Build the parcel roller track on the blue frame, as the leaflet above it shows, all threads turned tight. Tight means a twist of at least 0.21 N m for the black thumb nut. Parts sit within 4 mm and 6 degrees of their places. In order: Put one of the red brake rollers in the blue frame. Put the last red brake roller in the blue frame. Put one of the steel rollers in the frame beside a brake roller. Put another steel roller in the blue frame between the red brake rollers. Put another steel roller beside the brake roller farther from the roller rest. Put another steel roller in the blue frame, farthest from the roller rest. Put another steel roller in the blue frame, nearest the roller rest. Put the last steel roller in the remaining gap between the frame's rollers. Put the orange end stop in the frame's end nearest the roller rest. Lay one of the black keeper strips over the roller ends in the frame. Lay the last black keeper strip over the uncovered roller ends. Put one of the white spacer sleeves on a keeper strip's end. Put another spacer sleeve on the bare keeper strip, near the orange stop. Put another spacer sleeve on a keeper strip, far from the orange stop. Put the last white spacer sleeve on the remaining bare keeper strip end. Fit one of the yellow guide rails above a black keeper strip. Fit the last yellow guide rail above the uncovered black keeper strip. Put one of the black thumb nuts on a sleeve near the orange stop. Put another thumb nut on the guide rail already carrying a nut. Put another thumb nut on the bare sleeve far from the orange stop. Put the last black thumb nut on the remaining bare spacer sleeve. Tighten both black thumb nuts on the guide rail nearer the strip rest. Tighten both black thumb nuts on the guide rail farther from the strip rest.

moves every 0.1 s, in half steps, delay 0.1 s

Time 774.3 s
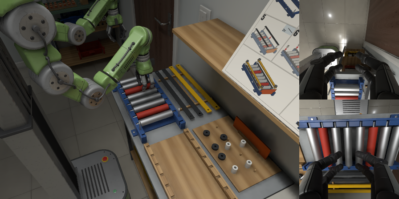C543 R493666452501600500462500593032t518476646i518523646m482524646r482476646e447632399 L450656559501600500592499538033t518525647i518475647m482475647r482525647e411619498

B523476499
B511489500
hold
hold
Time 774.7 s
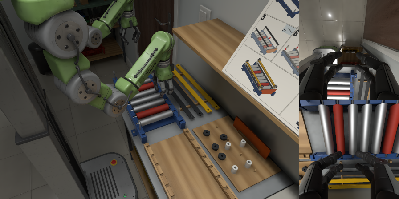C543 R508667446500600500463499593032t518476646i518523646m482524646r482476646e455632395 L465656553499600501593501538033t518525647i518475647m482475647r482525647e419619495

hold
hold
hold
hold
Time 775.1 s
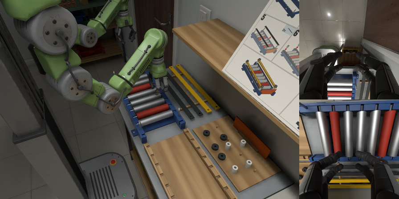C543 R503666448501600500462501593032t518476646i518523646m482524646r482476646e455632396 L460657555500600500592500538033t518525647i518475647m482475647r482525647e419619495

hold
hold
hold
hold
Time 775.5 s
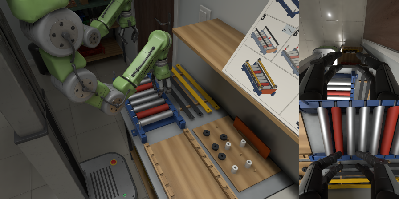C543 R506667447500600500463500593032t518476646i518523646m482524646r482476646e455632396 L463657554500600500593500538033t518525647i518475647m482475647r482525647e419619495

R500506498e502508502 L500508498e502508502
R504524498e502524502 L504522498e502524502
R504538498e502538502 L504536496e502538502
R502544498e500542500 L502540498e500542500
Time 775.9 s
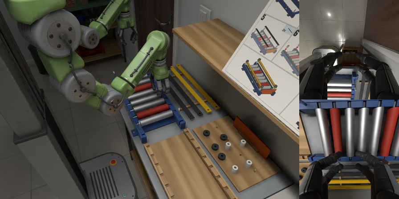C543 R505670448501600500462500593032t518476646i518523646m482524646r482476646e455637396 L462660554500600500592500538033t518525647i518475647m482475647r482525647e419624495

R498538498e500540500 L498536498e500538502
R496524496e500528500 L496522498e500526502
hold
hold
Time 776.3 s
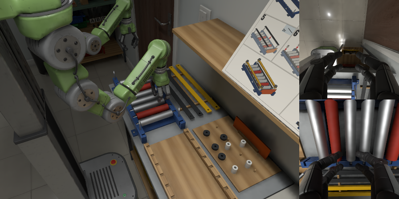C543 R505677448501600500462500593032t518476646i518523646m482524646r482476646e455643396 L462667554500600500593500538033t518525647i518475647m482475647r482525647e419629495

R500498498
hold
hold
R500494482502506498500t500504500i500497500m500496500r500503500
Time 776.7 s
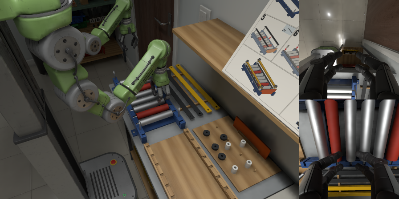C543 R505677448501600500462500593032t518476646i518523646m482524646r482476646e455643396 L462667554500600500593500538033t518525647i518475647m482475647r482525647e419629495

R503490464504514496500i500496500m500495500r500504500
R505486443505524493500t500504500 L498498496
R509480429505530493500t500504500i500496500m500496500r500504500
R511480421505532493500t500502499i500497499m500496499r500503499
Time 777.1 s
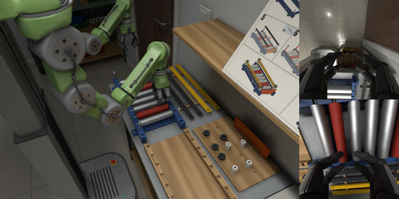C543 R506675439505600503475498597024t518480646i518520646m482519646r482480646e450644389 L462667554500600500593500538033t518525647i518475647m482475647r482525647e419629495

R511480419507534491500t500510497i500486495m500485495r500514495
R511480421507534491500t500501500i500499500m500498500r500501500
R513480422505534491500t500506498i500491497m500491496r500509497
R520484430505534491500t500496502i500505503m500507503r500495503
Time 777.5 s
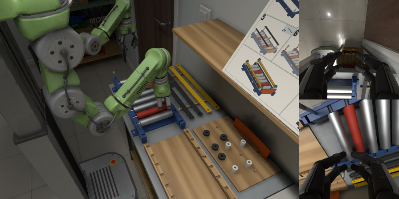C543 R509670422512599507500493600011t518486645i518513644m482511645r482487644e444645381 L462667554500600500593500538033t518525647i518475647m482475647r482525647e419629495

R526490439505534491500
R538498452507534493500t500496502m500507503
R549506465510532495500i500503501
R554508471512532495500
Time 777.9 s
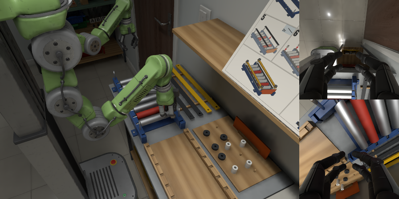C543 R517669410519598509525487596017t518483646i518516646m482516647r482484646e445648380 L462667554500600500593500538033t518525647i518475647m482475647r482525647e419629495

R554506471511534493500
R554506473509534493500
R554508473509532493500
R560508474512532495500
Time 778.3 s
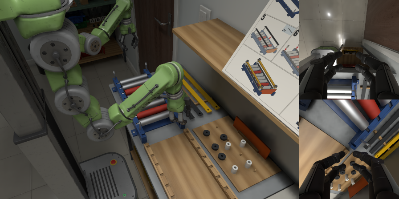C543 R529670404525596511548478585018t518483647i518517647m482517647r482484647e449648380 L462667554500600500593500538033t518525647i518475647m482475647r482525647e419629495

R568510476512534495500
R576512477512534497500
R581516480514532497500
R583516480514532497500
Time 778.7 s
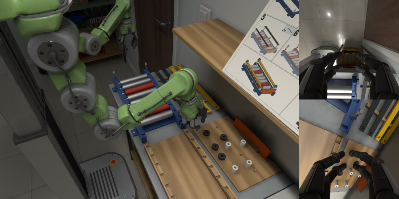C543 R545673399530594513567470568018t518483647i518517647m482517647r482483647e459647380 L462667554500600500593500538033t518525647i518475647m482475647r482525647e419629495

R583514482512532497500
R583510486510528499500
R584506492508524501500
R584504500506518501500
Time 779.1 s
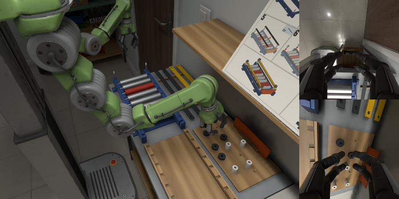C543 R564676396533593514580464549018t518483647i518517647m482517647r482483647e473642380 L462667554500600500593500538033t518525647i518475647m482475647r482525647e419629495

R583502506504514502500
R583500508502512502500
R579498511502510502500
R561498508502508502500
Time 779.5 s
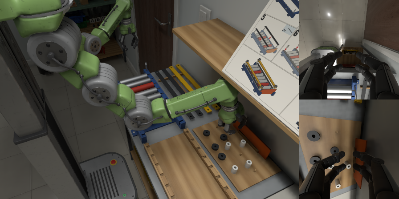C543 R583677397532594513586465538018t518483647i518517647m482517647r482483647e489632382 L462667554500600500593500538033t518525647i518475647m482475647r482525647e419629495

R541498506502506502500
R518498504
R504498500
hold
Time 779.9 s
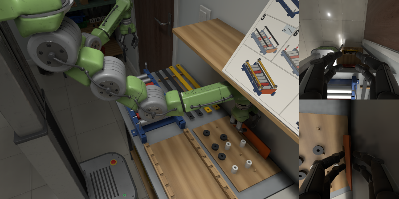C543 R591677398531594513587466535018t518483647i518517647m482517647r482483647e495627383 L462667554500600500593500538033t518525647i518475647m482475647r482525647e419629495

hold
hold
R498498500
hold
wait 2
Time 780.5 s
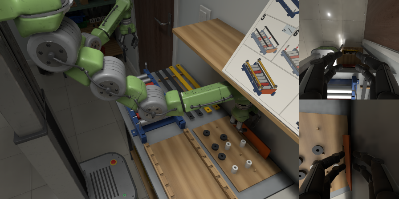C543 R591677398532594513587466535018t518483647i518517647m482517647r482483647e495627383 L462667554500600500593500538033t518525647i518475647m482475647r482525647e419629495

R496498500
hold
R498498500
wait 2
R500500502
R500502504
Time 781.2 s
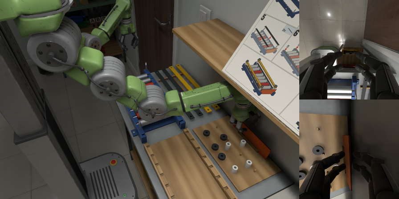C543 R591677399532594513587466535018t518483647i518517647m482517647r482483647e495627383 L462667554500600500593500538033t518525647i518475647m482475647r482525647e419629495

R503506506500498500500
R503510508
R499514506
R496518500
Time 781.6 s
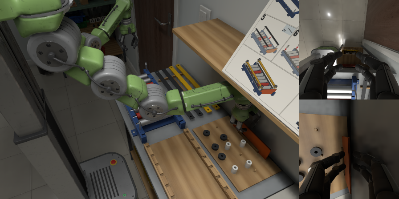C543 R592679400531594513587466536018t518483647i518517647m482517647r482483647e496626383 L462667554500600500593500538033t518525647i518475647m482475647r482525647e419629495

R496516498
R496510496500500498500
R496506498
hold
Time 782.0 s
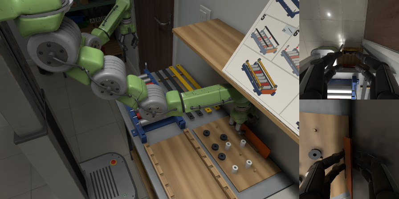C543 R592683400532594513587466536018t518483647i518517647m482517647r482483647e495627383 L462667554500600500593500538033t518525647i518475647m482475647r482525647e419629495

hold
hold
Rt500505500i500495500m500495500r500505500
hold
Rt500505500i500495500m500495500r500505500
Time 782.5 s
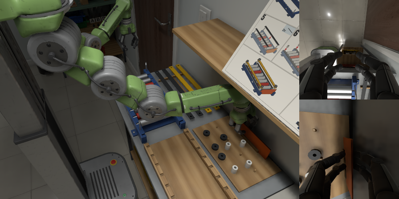C543 R592683400532594513587465536014t518485647i518515647m482515647r482485647e495627383 L462667554500600500593500538033t518525647i518475647m482475647r482525647e419629495

Rt500505500i500495500m500495500r500505500
Rt500505500i500495500m500495500r500505500
Rt500505500i500495500m500494500r500505500
Rt500501499i500498499m500498499r500502499
